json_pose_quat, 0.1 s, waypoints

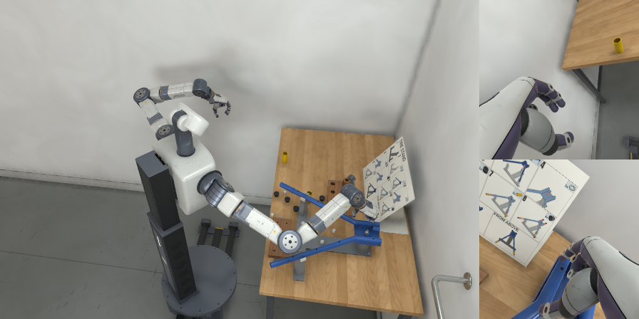R 601 -576 982, 6 14 -99, 79 -61 -4, 52, tips 15 1 125, 15 91 126, 6 43 74, -10 40 66, -22 39 59. L 438 321 1085, 0 0 -100, -99 15 0, 41, tips 15 -19 125, 23 -75 125, 7 -74 125, -10 -40 66, -21 -39 59. Base. Camera -468 -1176 2425, 40 59 -70, 81 -58 -3
{"right": {"position": [0.601, -0.576, 0.982], "rotation": [0.052, -0.897, -0.436, -0.059], "gripper": 0.052, "thumb": [0.015, 0.001, 0.125], "index": [0.015, 0.091, 0.126], "middle": [0.006, 0.043, 0.074], "ring": [-0.010, 0.040, 0.066], "little": [-0.022, 0.039, 0.059]}, "left": {"position": [0.438, 0.321, 1.085], "rotation": [0.001, 0.652, -0.758, 0.002], "gripper": 0.041, "thumb": [0.015, -0.019, 0.125], "index": [0.023, -0.075, 0.125], "middle": [0.007, -0.074, 0.125], "ring": [-0.010, -0.040, 0.066], "little": [-0.021, -0.039, 0.059]}, "base": [0.000, 0.000, 0.000]}

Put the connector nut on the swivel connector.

{"right": {"position": [0.625, -0.530, 0.966], "rotation": [0.041, -0.867, -0.495, -0.046], "gripper": 0.045, "thumb": [0.015, 0.006, 0.125], "index": [0.015, 0.088, 0.126], "little": [-0.021, 0.039, 0.059]}, "left": {"position": [0.438, 0.320, 1.086], "index": [0.023, -0.074, 0.125], "ring": [-0.010, -0.040, 0.067], "little": [-0.021, -0.040, 0.058]}}
